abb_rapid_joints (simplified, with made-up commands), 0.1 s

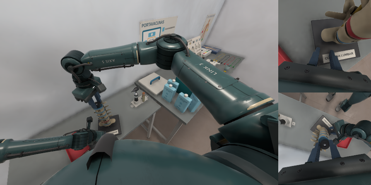R joints 96 -2 -97 78 -81 84 -158, 425 94 285, -2 1 -100, -84 54 2, 29. L joints 67 43 -119 112 18 -50 -96, 395 145 33, 45 -17 -88, -36 -93 0, 30. Torso joints 472. Base. Camera 105 -23 641, 67 -20 -72, -29 -96 0
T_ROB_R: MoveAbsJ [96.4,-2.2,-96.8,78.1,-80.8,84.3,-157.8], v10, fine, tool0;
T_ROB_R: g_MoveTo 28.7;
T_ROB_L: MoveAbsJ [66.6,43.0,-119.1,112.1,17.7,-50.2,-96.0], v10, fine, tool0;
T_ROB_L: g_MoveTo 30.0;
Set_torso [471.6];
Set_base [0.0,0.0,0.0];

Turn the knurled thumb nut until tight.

T_ROB_R: MoveAbsJ [96.7,-2.3,-97.2,77.8,-80.3,84.2,-146.6], v20, fine, tool0;
T_ROB_R: g_MoveTo 21.7;
T_ROB_L: MoveAbsJ [66.0,42.3,-119.1,110.9,17.4,-50.3,-95.8], v50, fine, tool0;
T_ROB_L: g_MoveTo 30.1;
Set_base [0.1,0.1,0.0];
